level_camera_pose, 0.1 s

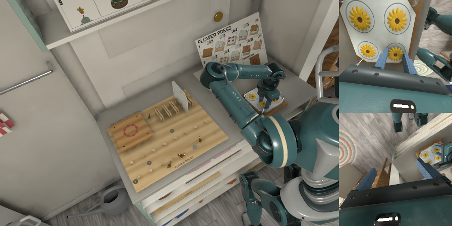R 643 659 696, 0 100 0, -99 0 -15, 110. L 364 924 732, 0 100 -1, 33 -1 -94, 39. Base. Camera 980, -10 79 61, 99 12 0
R661665424500600500401500485110 L591731433500600499533499406039 B500500500

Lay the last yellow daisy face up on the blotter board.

L591733433500600499533499406055
